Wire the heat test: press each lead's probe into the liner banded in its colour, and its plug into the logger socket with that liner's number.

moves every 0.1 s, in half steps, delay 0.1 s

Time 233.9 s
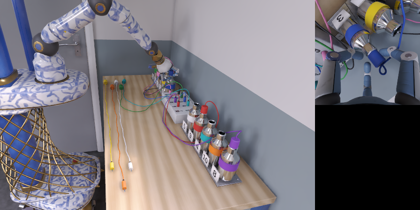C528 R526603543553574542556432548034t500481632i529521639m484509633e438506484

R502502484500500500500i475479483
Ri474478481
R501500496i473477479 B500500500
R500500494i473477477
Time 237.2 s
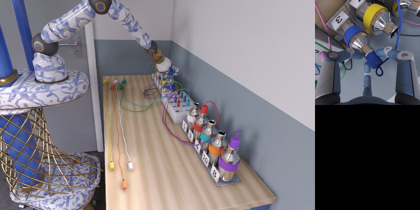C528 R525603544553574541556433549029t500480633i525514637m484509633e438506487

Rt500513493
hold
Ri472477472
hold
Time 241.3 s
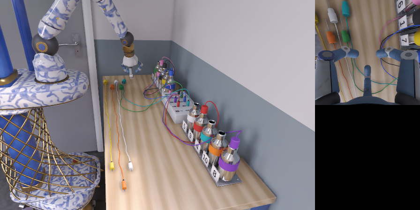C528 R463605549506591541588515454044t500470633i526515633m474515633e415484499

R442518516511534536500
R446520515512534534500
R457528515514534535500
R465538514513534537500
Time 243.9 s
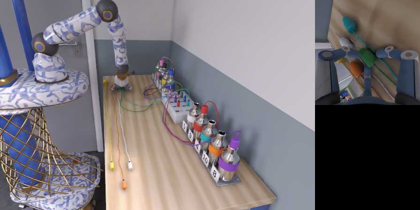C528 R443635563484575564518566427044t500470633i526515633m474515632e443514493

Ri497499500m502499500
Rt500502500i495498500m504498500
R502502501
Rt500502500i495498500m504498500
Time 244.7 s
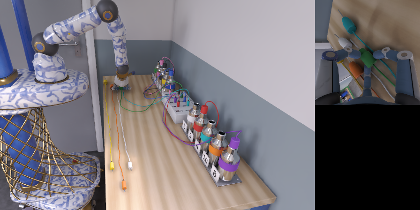C528 R443635563484575564518566427032t500475633i521511633m479511632e443514493

Rt500501499i496499498m503499498
Rt500503498i493497497m506497497
hold
Rt500503498i493497497m507497497
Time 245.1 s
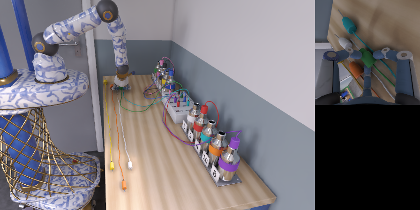C528 R443635564484575564518566427030t500477632i520511632m480511632e443514493

Rt500504498i493496496m507497497
R500502500i492496496m508497497
Rt500504498m508497496
hold
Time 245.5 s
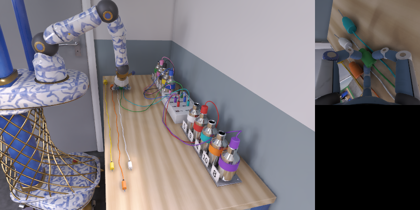C528 R443635564484575564518566427028t500477632i519510632m481510632e443514492

hold
hold
hold
R500490500t500505498i490496494m510496495
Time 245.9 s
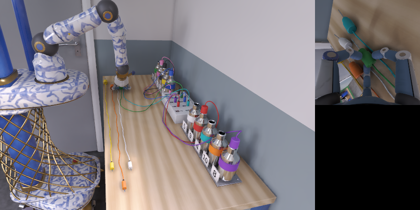C528 R443635564484575564518566427027t500478631i519509632m481509632e443514492

R501478498t500506498i489496494
R502464494m511496495
R503452490
R505436491
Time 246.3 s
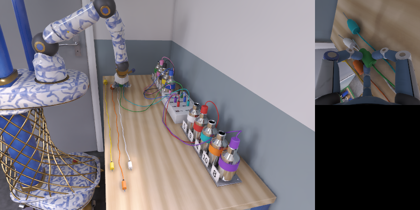C528 R443630563485575564518566427026t500479631i518509632m481509632e440510493

R510424494501496498500
R519424507495486488500
R527430522487476478500
R534434536482470473500
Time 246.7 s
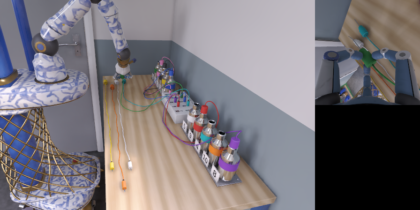C528 R447614563485578561527562427026t500479631i519509632m481509632e429496496

R540432546482466468500
R543432549482464466500
R541432548482466466500
R541432548482466466500
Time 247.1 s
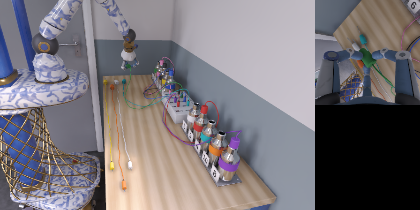C528 R455599572491588546559542431026t500479631i519509632m481509632e416487509

R540434550482466466500
R542440551482466466500
R544444551482466466500
R546450554484466467500
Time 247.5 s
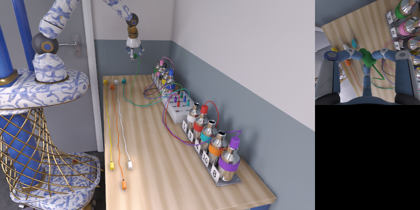C528 R465585582504594533583515446026t500479631i519509632m481509632e408485517

R549456558484466467500
R551466559482466466500
R552474561482466466500
R555480564482466466500
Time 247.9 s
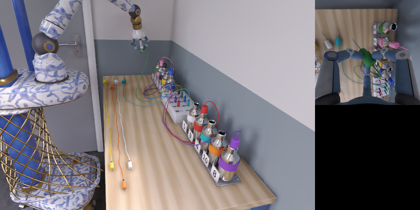C528 R477576595521595523594487470026t500479631i519509632m481509632e407489527

R557486567482466466500
R559490567484464467500
R560494563484464467500
R557504550486468467500
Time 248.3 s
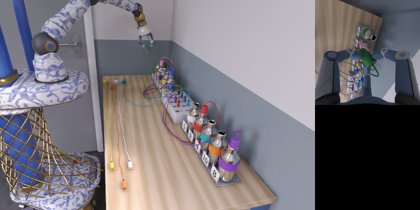C528 R490572609538591518592461499026t500479631i519509632m481509632e410500539

R553516541487470470500
R552526528488474474500
R549532517490478477500
R537528508493482481500
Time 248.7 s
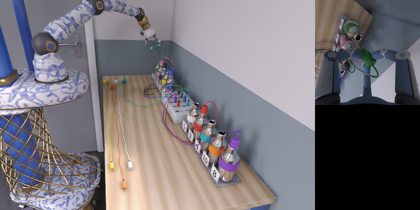C528 R502575618553583518580444522026t500479631i519509632m481509632e414512547

R522518504495488488500
R510510501497494495500
Rt500506496i490496495
hold
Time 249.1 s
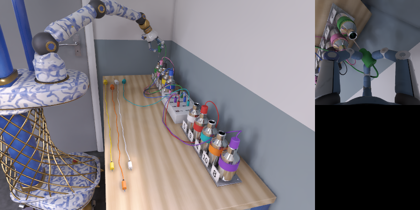C528 R506578619557580519574440530026t500479631i519509632m481509632e416516548

R501500498
R502502501501500498500
R502510501503500495500
R500518500506500491500
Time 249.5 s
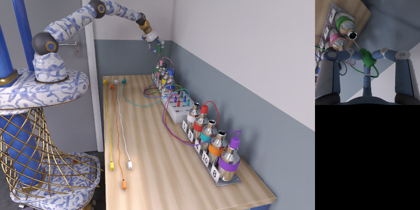C528 R507579619558579519573439530026t500479631i519509632m482509632e416516548

R501524498506500491500
R500528500506500493500
R500532500503500495500
R500532500
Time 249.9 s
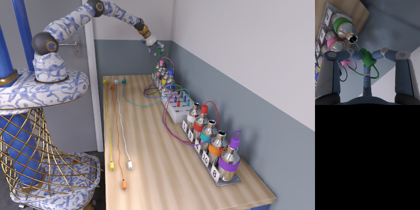C528 R507585619563575523569433527026t500479631i519509632m482509632e413514549

R500532500
R500530500
R500526500
R499526498
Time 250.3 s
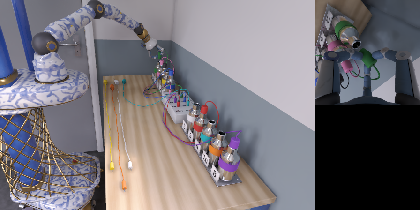C528 R507591619563574523569433527026t500480631i519510632m481510632e413517551

R501518498
hold
hold
Rt500503499i489495496
R500510500t500502499i492496497m508495496
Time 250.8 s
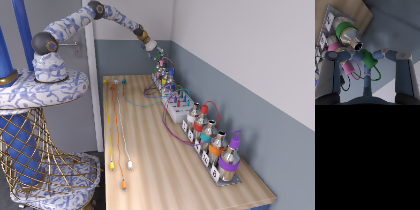C528 R507592619563574524569432527025t500482629i519510632m481511632e413518552

R500504500t500501500i497499499m503498499
R500500500t500499500i500500499m500500501
R500498500t500498500i501501500m499501500
R502498501499500502500t500498500i501501500m499501500
R504496501495500509500t500497500i501501500m498502500
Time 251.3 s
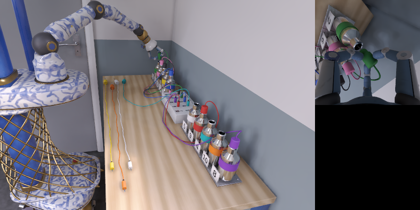C528 R507592619563574523569433527028t500481630i520511632m480511633e413518552

R504494499494500515500t500495501i504503500m497503500
R506492500493500519500t500494502i504503500m496503500
R504490499495500517500t500495502m498502500
R502494499497500512500i501501500
